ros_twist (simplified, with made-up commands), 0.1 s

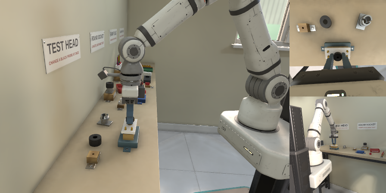R 588 31 81, -1 0 -100, -16 -99 1, 26. Base. Camera 668 615 378, -20 -92 -35, -98 19 5

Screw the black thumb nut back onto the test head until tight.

twist: {linear: {x: 0.000, y: -0.003, z: -0.002}, angular: {x: -0.01, y: 0.00, z: -0.16}}
gripper: {position: 0.016}
cmd_vel: {linear: {x: 0.000, y: 0.000}, angular: {z: 0.00}}
